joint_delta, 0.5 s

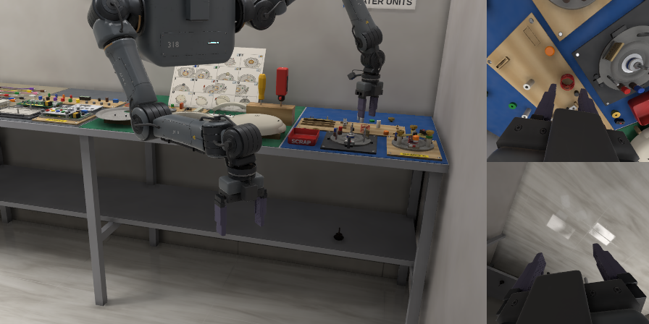R joints 30 -7 -11 69 0 -100 13, 587 -119 -3, 0 0 -100, 0 -100 0, 94. L joints -7 124 -69 103 -11 21 97, 145 689 79, 0 -1 -100, -2 -100 1, 44. Torso joints 538. Base. Camera 1499 -656 531, -81 48 -34, 50 86 2

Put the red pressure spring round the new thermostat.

L497477503489497485502500 B500500500
